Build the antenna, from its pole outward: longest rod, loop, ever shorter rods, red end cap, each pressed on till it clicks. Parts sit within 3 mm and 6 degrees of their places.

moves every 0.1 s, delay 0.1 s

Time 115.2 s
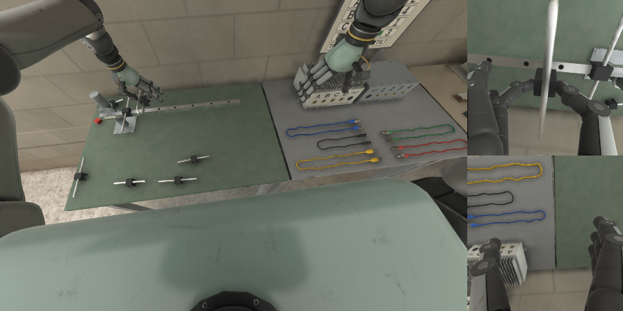C564 R575588351500600500401500486126t500425645i523574647m500574647r477574647e618497292 L402626381504600502401504486024t500522643i523421645m500480645r477421645e402536307

L483511491501501499500
L491511494
L498511497
L501510499
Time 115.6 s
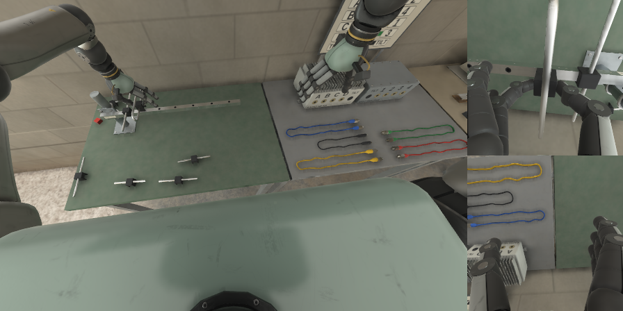C564 R575588352500600500401500486126t500425645i523574647m500574647r477574647e619497292 L396631379505600503401506487024t500522643i523421645m500480645r477421645e397538304

L501508499
L500507498
L500506498
L500503498
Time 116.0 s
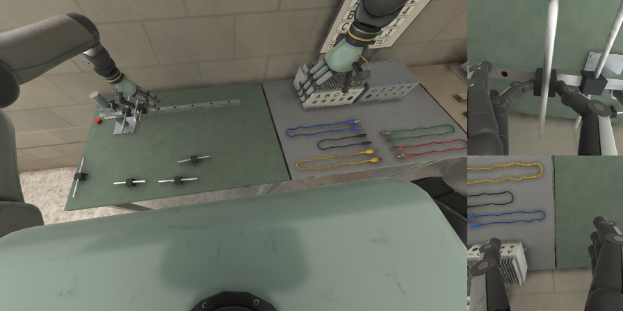C564 R575588351500600500401500486126t500425645i523574647m500574647r477574647e618497292 L396635379505600503401505487024t500522643i523421645m500480645r477421645e397541304

hold
hold
L500504498
L500508498
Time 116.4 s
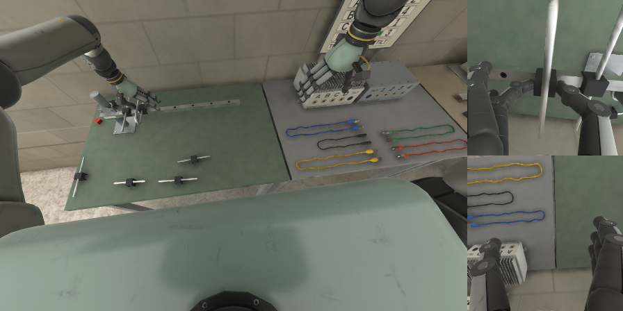C564 R575588352500600500401500486126t500425645i523574647m500574647r477574647e618497292 L396636379505600503401506487024t500522643i523421645m500480645r477421645e397541304

L500510498
L500513498
L500515498
L500516498
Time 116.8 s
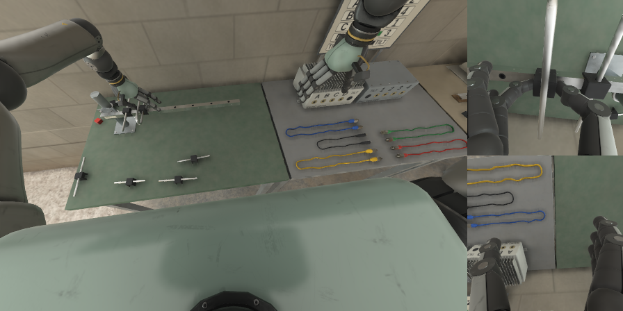C564 R575588352500600500401500486126t500425645i523574647m500574647r477574647e618498294 L396637380505600504401505486024t500521643i523421645m500479645r477421645e397543306

L500516498499500500500
L500515498
L500510498
L500505498
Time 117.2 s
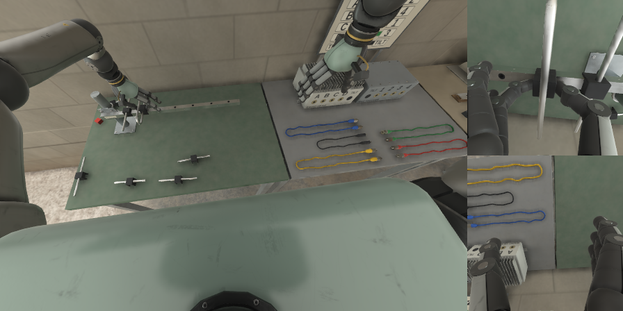C564 R575588352500600500401500486126t500425645i523574647m500574647r477574647e617498294 L396637380505600504401505486024t500521642i523421645m500479645r477421645e397543307

L500501498
L500497498
L500496498
hold
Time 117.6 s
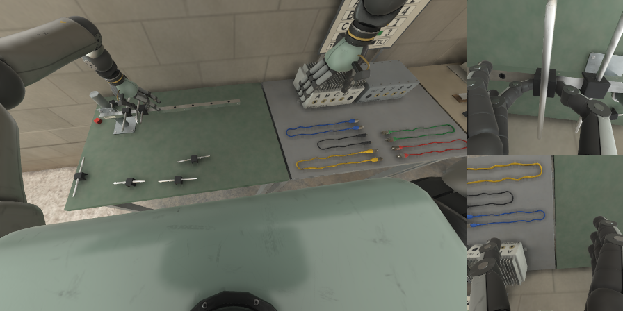C564 R575588352500600500401500486126t500425645i523574647m500574647r477574647e618497293 L396636379505600503401505486024t500521643i523421645m500479646r477421645e398542305

hold
L500497498
Lt500471486i500501500m500544474r500501500
L500498498t500490496m500517494
L500499498t500501500i500499500m500501500r500499500
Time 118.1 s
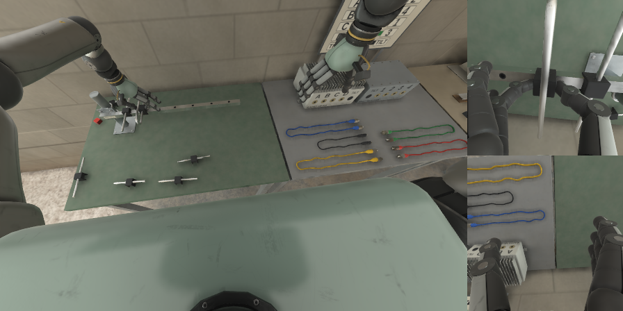C564 R575588351500600500401500486126t500425645i523574647m500574647r477574647e618497292 L396636379505600503401505486025t500522643i523422645m500479646r477422645e397542304

Li500499500m500500499r500499500
Lm500500499
Lt500500499m500501500
L500498498t500502500m500499500
L500487498t500508500i500492496m500494500r500492496
L500474498t500513501i500486492m500488500r500486492
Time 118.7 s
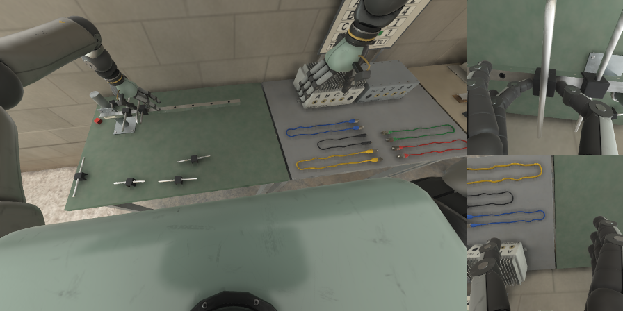C564 R575588352500600500401500486126t500425645i523574647m500574647r477574647e618497292 L396636379505600503401505486031t500524643i523421645m500475646r477421645e397542304

L500462497t500515501i500486492m500486500r500486492
L498457494t500514501i500488492m500488500r500488492e501474497
L485467481t500509501i500491493r500491493e486479487
L472482468e471489476
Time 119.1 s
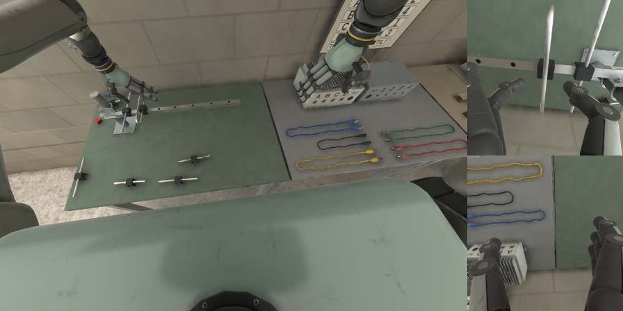C564 R575588351500600500401500486126t500425645i523574647m500574647r477574647e618497292 L396622378505600503401505486057t500538644i523406636m500462646r477406636e395533302

L463494461499499500500i500496497r500496497e466495469
L461501459i500496496r500496496e468498468
L462504459
L464506460499499500500i500496497r500496497
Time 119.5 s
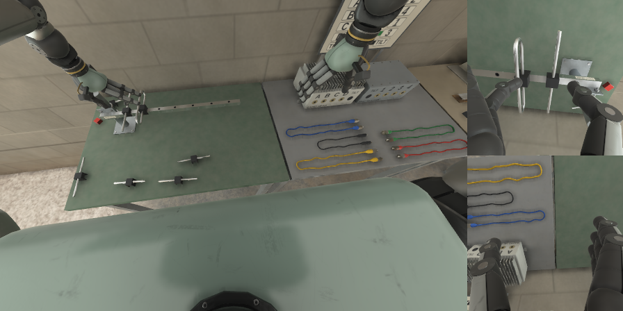C564 R575588352500600500401500486126t500425645i523574647m500574647r477574647e619497293 L382618363504600503401505485065t500542645i523401632m500459646r477401632e381529288

L464509461
L465513461
L466516462500499501500
L466519463
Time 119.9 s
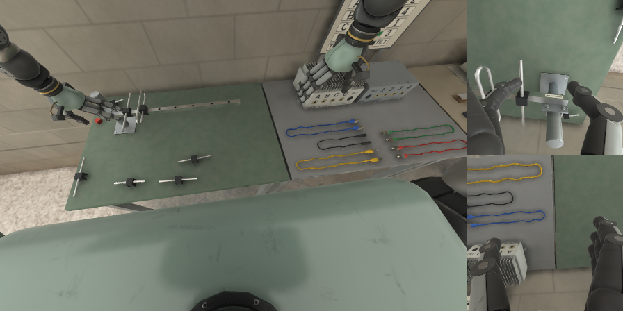C564 R575588352500600500401500486126t500425645i523574647m500574647r477574647e618498293 L366622347505600502401505485065t500542645i523397629m500459646r477397629e369532273

L466522464
L467524465
L469526466499499500500
L469527466e493509482
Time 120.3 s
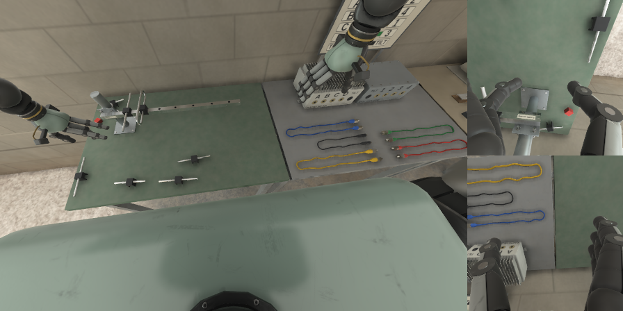C564 R575588352500600500401500486126t500425645i523574647m500574647r477574647e619498293 L351632331504600502401504484065t500542645i523397629m500459646r477397629e363538261

L469528466500499501500
L470527467
L472526469e497515488
L475523473500499501500e497515491
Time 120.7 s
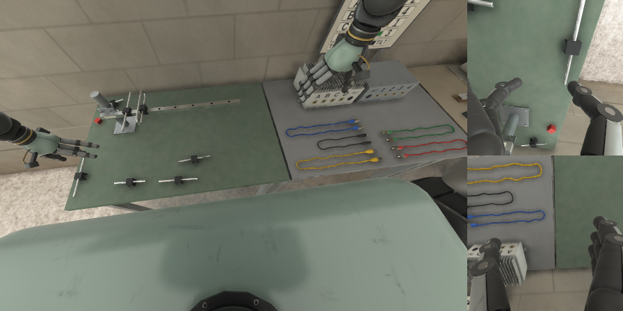C564 R575588352500600500401500486126t500425645i523574647m500574647r477574647e618497293 L337644317504600501402504482065t500542645i523397629m500459646r477397629e360542252

L481518478e498512494
L488511486
R502500499 L494505492
L499501497
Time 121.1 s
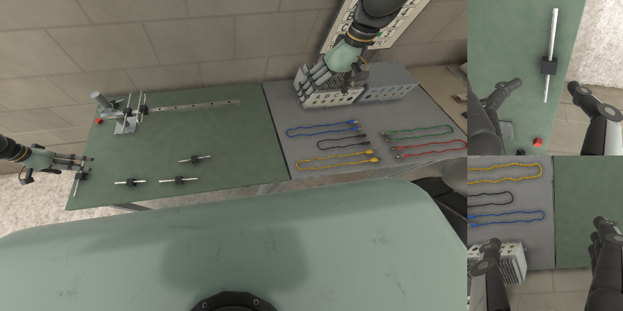C564 R575589352500600500401500486126t500425645i523574647m500574647r477574647e619498293 L328653308503600501402503482065t500542645i523397629m500459646r477397629e359548249

hold
hold
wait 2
L502498500
L502498501
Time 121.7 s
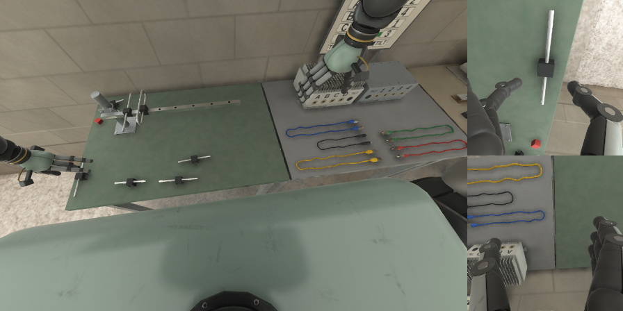C564 R575589352500600500401500486126t500425645i523574647m500574647r477574647e619498293 L328654307503600501402503482065t500542645i523397629m500459646r477397629e359548248

L502498500
hold
hold
hold
L501512498500501500500t500497500m500504500
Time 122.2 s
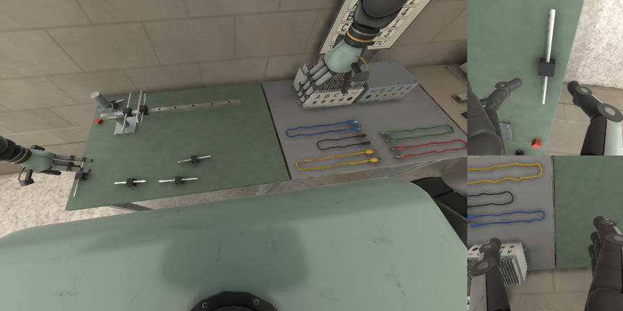C564 R575589352500600500401500486126t500425645i523574647m500574647r477574647e619498293 L328653307503600501402503482065t500542645i523397629m500459646r477397629e359548248

L501525498t500493500m500507500
L501528498499501501500t500490500m500510500
L501522499t500488500m500511500
L501513499t500488500m500512500
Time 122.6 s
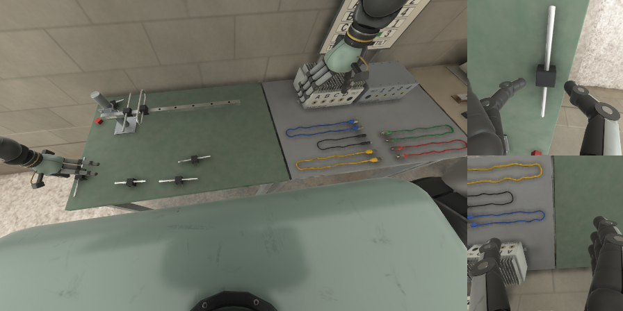C564 R575589352500600500401500486126t500425645i523574647m500574647r477574647e619498293 L328663307503600500401502483051t500536645i523397629m500466646r477397629e360551252

L502504499t500488500m500512500
Lm500508500
Lt500489497i500502502m500515496r500502502
L501499499t500476490i500506505m500535483r500506505
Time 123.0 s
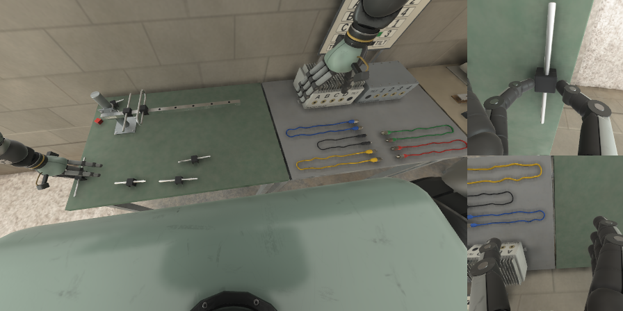C564 R575589352500600500401500486126t500425645i523574647m500574647r477574647e619498293 L328666307502600500401502483029t500525645i523397629m500478647r477397629e361553253

Lt500464480m500550465
Lt500462478i500506505m500552461r500506505
Lt500462478i500506505m500552461r500506505
Li500506505r500506505
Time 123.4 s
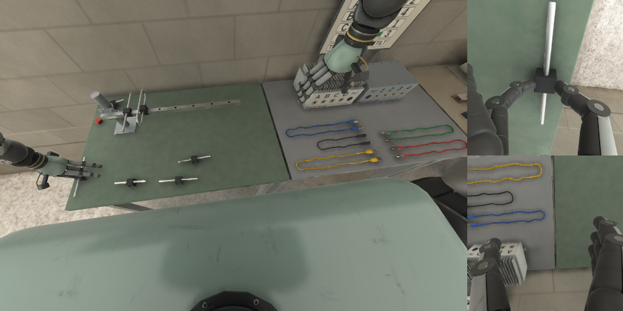C564 R575589352500600500401500486126t500425645i523574647m500574647r477574647e619498293 L328666307502600500401502483024t500522644i523403634m500480646r477403634e361553253

Li500507505r500507505
Lm500553460
hold
L501496499i500502501r500502501
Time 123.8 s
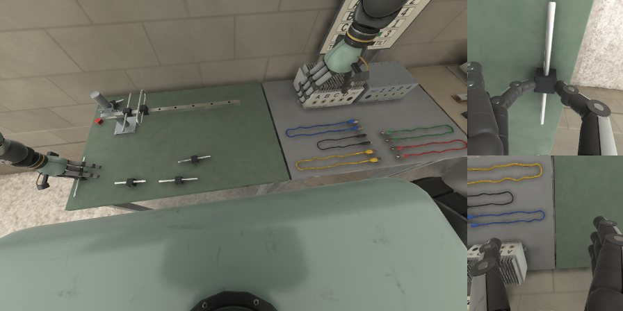C564 R575589352500600500401500486126t500425645i523574647m500574647r477574647e619498293 L328666307502600500401502483024t500522644i523411640m500479646r477411640e361553253

L502487500i500503502r500503501
L505477502
L515470510i500503502r500504502
L525466519i500501500r500506503
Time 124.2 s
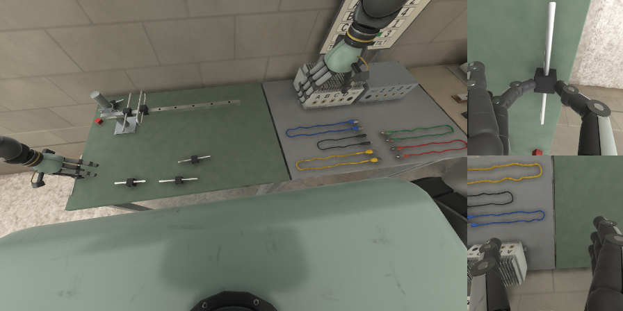C564 R575589352500600500401500486126t500425645i523574647m500574647r477574647e619498293 L330660308502600500402502483024t500522644i523413642m500480646r477414641e360551251

L531465525500500499500
L533465526r500505502
L534465526500501500500t500463479i500503502r500504502
L533464527500501500500i500505502e504486516
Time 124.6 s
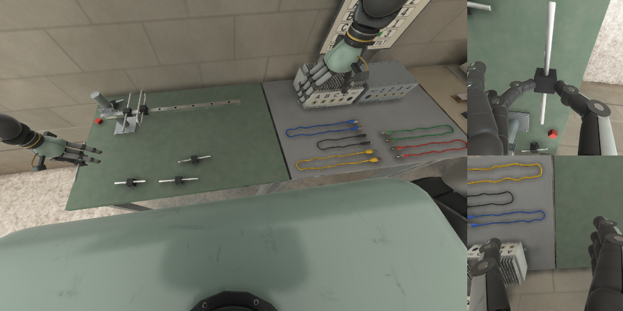C564 R575589352500600500401500486126t500425645i523574647m500574647r477574647e618498293 L342645319503600500401503483024t500522644i523415642m500480646r477420644e360546252

L534465527e506486520
L534466527500500499500e508486523
L536468527500501499500i500503501e511481527
L536469528e513478528
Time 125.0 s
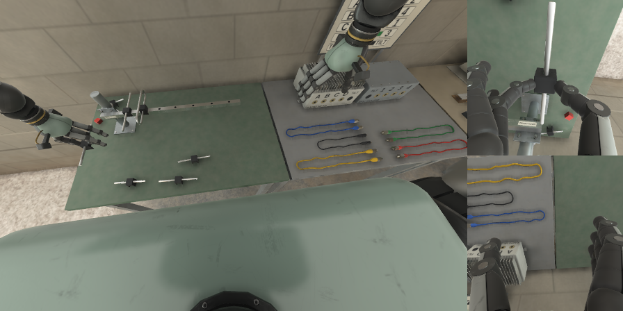C564 R575588352500600500401500486126t500425645i523574647m500574647r477574647e619498293 L357630331503600501401503484024t500522644i523420644m500480646r477422645e362540259

L537472529e516477530
L538474530
L539476531500501499500e521482533
L539480531e524482534
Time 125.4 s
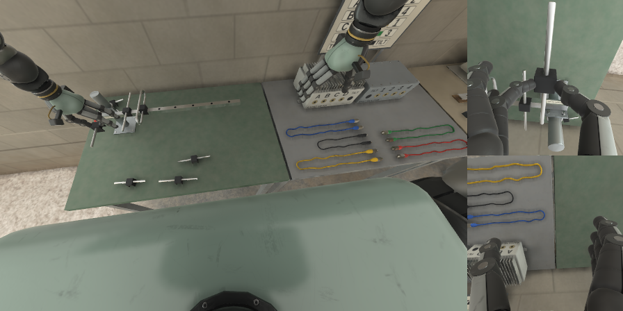C564 R575588352500600500401500486126t500425645i523574647m500574647r477574647e618497293 L372618345503600501401503485024t500522644i523422645m500480646r477422645e368531270

L539483531e527486536
L540487532e528492535
L542491533e532495537
L542495534500501499500e537492536
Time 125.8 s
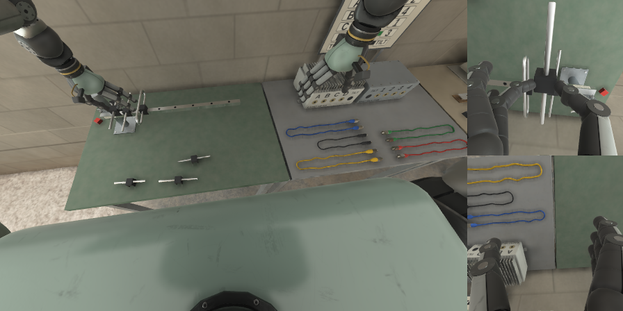C564 R575588352500600500401500486126t500425645i523574647m500574647r477574647e618497293 L389612359504600501401504485024t500522644i523422645m500480646r477422645e378524284

L542498534e541494536
L541500533
L541504532
L539508532
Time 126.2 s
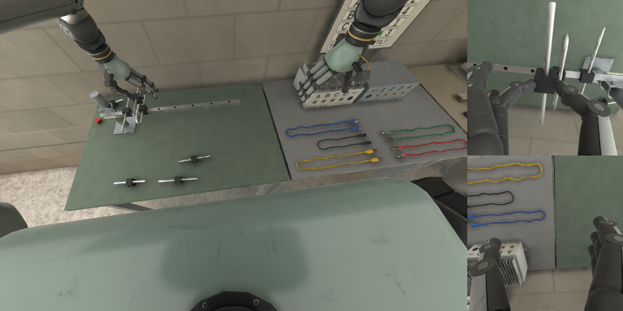C564 R575588352500600500401500486126t500425645i523574647m500574647r477574647e618497292 L407612374505600500401505486024t500522644i523422645m500480646r477422645e394522299

L531518525501501500500
L522526517
L510526507
L502521501
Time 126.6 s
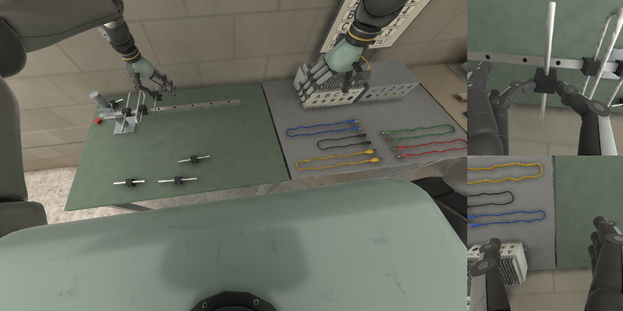C564 R575588351500600500401500486126t500425645i523574647m500574647r477574647e618497292 L420621384505600500401505487024t500522644i523422645m500480646r477422645e410529310

L498511498
hold
hold
L500499498
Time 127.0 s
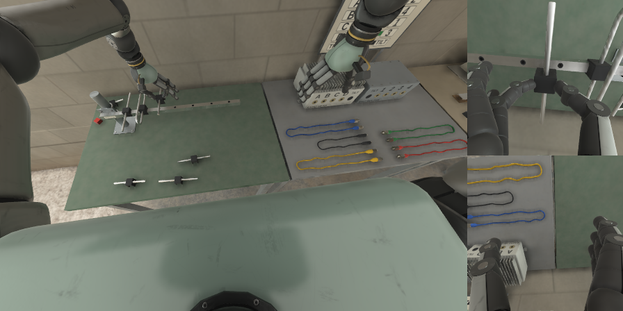C564 R575588351500600500401500486126t500425645i523574647m500574647r477574647e618497292 L420625385505600501401505487024t500522644i523422645m500480646r477422645e411533311

hold
hold
L499500497
L498500496
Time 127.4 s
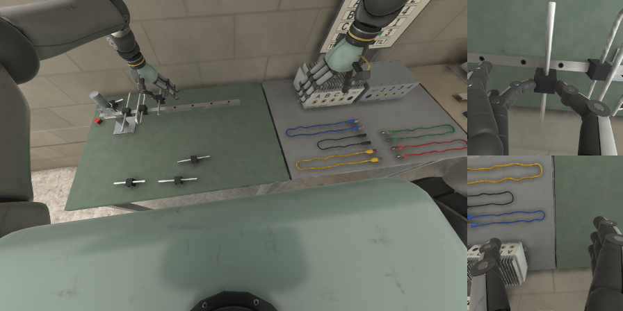C564 R575588351500600500401500486126t500425645i523574647m500574647r477574647e618497292 L420625385505600501401505487024t500522644i523422645m500480646r477422645e411533311

hold
hold
hold
L492503495
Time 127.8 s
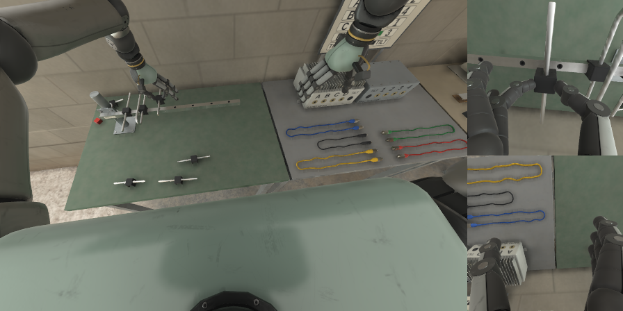C564 R575588351500600500401500486126t500425645i523574647m500574647r477574647e618497292 L420625385505600501401505487024t500522644i523422645m500480646r477422645e410533311

L485507492501500499500
L483510491
L487511493
L493511496
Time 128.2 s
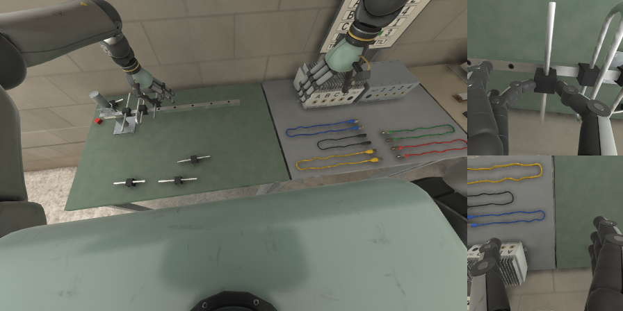C564 R575588351500600500401500486126t500425645i523574647m500574647r477574647e618497292 L414629382506600502401506487024t500522644i523422645m500480646r477422645e406534308

L498511498
L501510498
L501509498
L500507498
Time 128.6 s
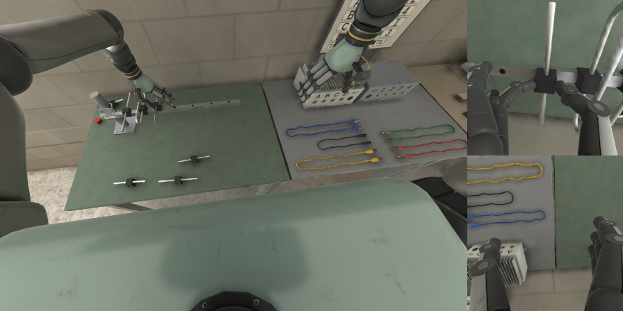C564 R575588351500600500401500486126t500425645i523574647m500574647r477574647e618497292 L413634382506600502401506487024t500522644i523422645m500480646r477422645e405537308

L500506498
hold
L499501498
hold
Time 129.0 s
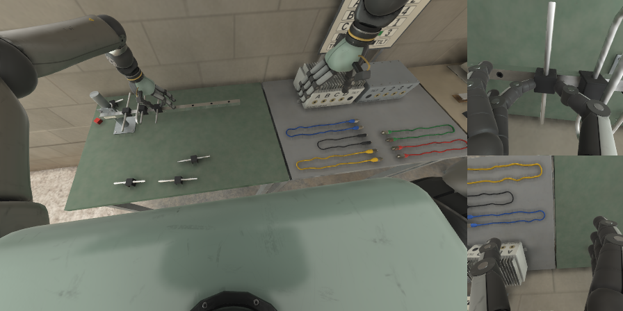C564 R575588351500600500401500486126t500425645i523574647m500574647r477574647e618497292 L413636382506600502401506487024t500522644i523422645m500479646r477422645e405539309

hold
L499504498
L499508498
L499510498
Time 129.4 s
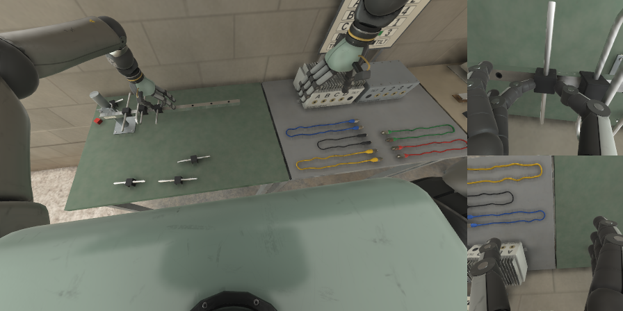C564 R575588352500600500401500486126t500425645i523574647m500574647r477574647e618497292 L413637382506600502401506487024t500521643i523422645m500479646r477422645e405539309

L499513498t500464480
L499515498t500463479m500553461
L499516499
hold
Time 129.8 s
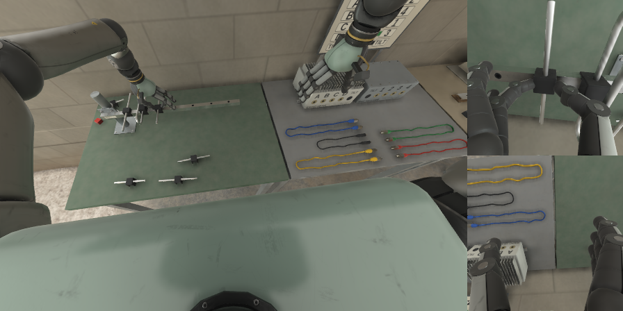C564 R575588352500600500401500486126t500425645i523574647m500574647r477574647e617498294 L413638383506600503401506487024t500520643i523422645m500479645r477422645e405541311

L499515498
L499510498
L499505498
L499501498
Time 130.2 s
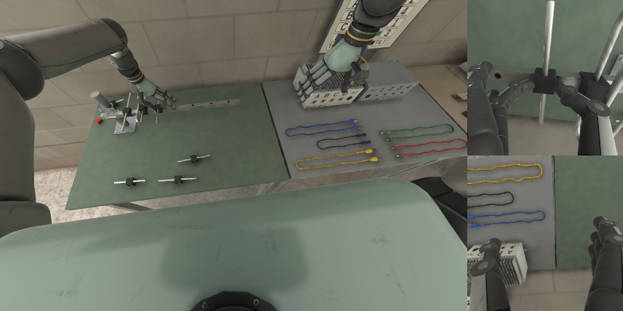C564 R575588352500600500401500486126t500425645i523574647m500574647r477574647e617497294 L413638383506600502401506487024t500520643i523422645m500478645r477422645e405541311

L500497498
L500497498
L499497499
hold
